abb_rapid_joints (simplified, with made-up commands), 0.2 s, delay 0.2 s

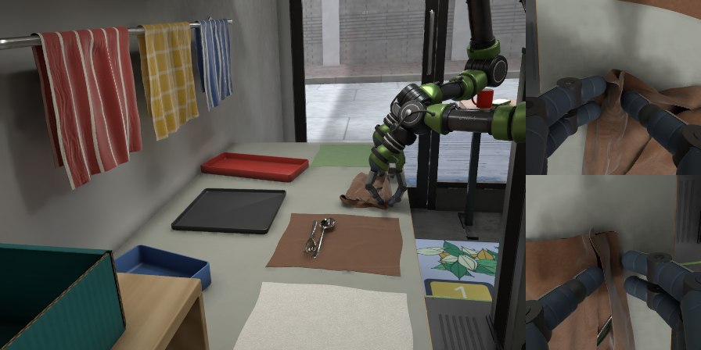R joints -47 -27 116 -32 -64 -123, 291 -63 29, 0 -1 -100, -100 3 0, 15, tips 0 -16 146, 12 15 147, -12 15 147. L joints -33 -32 118 -28 -56 -134, 299 146 22, 0 0 -100, 100 7 0, 14, tips 0 15 146, 12 -14 147, -12 -17 146. Torso joints 681. Base. Camera 323 1333 515, 24 -91 -33, -97 -23 -6
T_ROB_R: MoveAbsJ [-46.6,-27.1,116.4,-32.2,-63.9,-123.5], v10, fine, tool0;
T_ROB_R: g_MoveTo 14.6;
T_ROB_R: Set_thumb [0.0,-16.3,145.6];
T_ROB_R: Set_index [11.5,15.4,146.6];
T_ROB_R: Set_middle [-11.5,15.5,146.7];
T_ROB_L: MoveAbsJ [-32.5,-31.7,118.1,-28.3,-55.9,-134.2], v10, fine, tool0;
T_ROB_L: g_MoveTo 13.6;
T_ROB_L: Set_thumb [0.0,14.8,145.8];
T_ROB_L: Set_index [11.5,-14.4,147.0];
T_ROB_L: Set_middle [-11.5,-17.2,146.4];
Set_torso [680.9];
Set_base [0.0,0.0,0.0];

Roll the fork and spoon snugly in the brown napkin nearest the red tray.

T_ROB_R: MoveAbsJ [-47.4,-27.2,116.3,-32.5,-64.2,-122.6], v20, fine, tool0;
T_ROB_R: g_MoveTo 0.4;
T_ROB_R: Set_thumb [0.0,-8.4,145.6];
T_ROB_R: Set_index [11.5,7.7,146.6];
T_ROB_R: Set_middle [-11.5,7.7,146.7];
T_ROB_L: MoveAbsJ [-32.9,-32.1,118.4,-28.5,-56.0,-133.6], v10, fine, tool0;
T_ROB_L: g_MoveTo 0.5;
T_ROB_L: Set_thumb [0.0,5.4,145.3];
T_ROB_L: Set_index [11.5,-5.1,146.5];
T_ROB_L: Set_middle [-11.5,-10.4,146.5];
Set_base [0.2,0.1,0.0];
